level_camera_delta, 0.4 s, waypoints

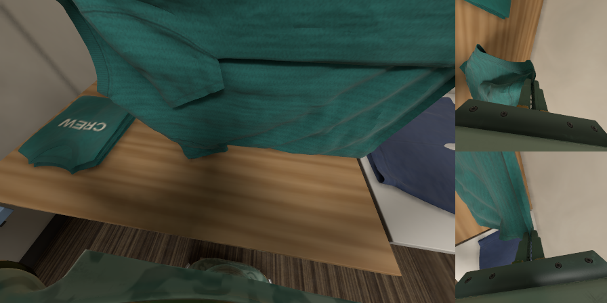R 372 20 226, 12 62 78, 10 -78 61, 4. L -248 22 324, 13 62 77, 9 -78 62, 4. Base. Head 9 54. Camera 447, 0 81 58, 100 0 0

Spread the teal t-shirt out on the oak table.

R507537540500500500496 L506535541500500500498 B500500500
